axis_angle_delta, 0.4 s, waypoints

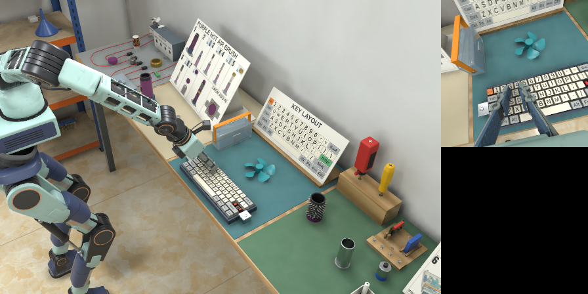R 481 -413 836, 52 -2 -85, -1 -100 1, 23. Base. Camera -103 -1329 1838, 43 63 -65, 83 -56 0

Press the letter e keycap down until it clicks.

position: 0.0 0.0 0.5; rotation: -0.12 0.78 0.62 0.1; gripper: 2.3
base: 0.0 0.0 0.0
